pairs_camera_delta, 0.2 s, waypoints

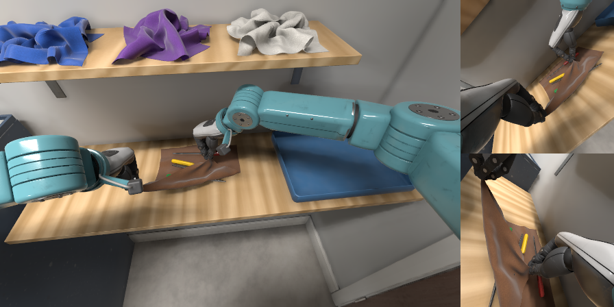R -61 4 594, 0 68 74, -82 -42 39, 0, tips 14 43 125, 22 50 126, 4 50 125. L -213 72 463, 0 68 74, 12 73 -67, 0, tips 12 -42 125, 21 -45 124, 7 -50 127. Base. Camera 490, 0 -67 -74

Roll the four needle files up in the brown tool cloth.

R: position x=+11 y=-2 z=-16 rotation rx=+0.0 ry=+3.1 rz=+3.4 thumb thumb_x=+5 thumb_y=+27 thumb_z=-12 index index_x=-3 index_y=-19 index_z=-9 middle middle_x=+1 middle_y=-8 middle_z=-4 | L: position x=+1 y=+1 z=+1 rotation rx=-0.6 ry=+0.0 rz=+0.0 thumb thumb_x=+6 thumb_y=-28 thumb_z=-13 index index_x=-2 index_y=+14 index_z=-7 middle middle_x=-3 middle_y=+10 middle_z=-6 | base forward=+0 left=+0 turn_left=+0.0
